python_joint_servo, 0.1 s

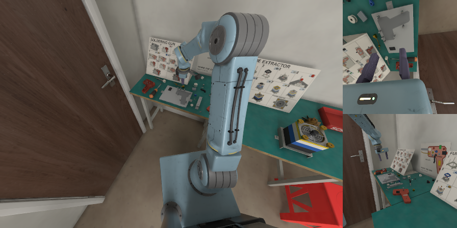R joints 7 27 14 100 -31 56 -59, 578 13 210, 10 -9 -99, -86 50 -13, 49. Torso joints 511. Head -9 55. Camera 12 174 688, 57 -9 -82, -15 -99 0
arm.servo_j([0.121, 0.480, 0.248, 1.753, -0.543, 0.984, -1.032])
arm.gripper.move(0.049)
torso.move(0.511)
head.move(-0.149, 0.960)

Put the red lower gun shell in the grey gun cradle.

arm.servo_j([0.050, 0.581, 0.278, 1.663, -0.636, 0.967, -1.142])
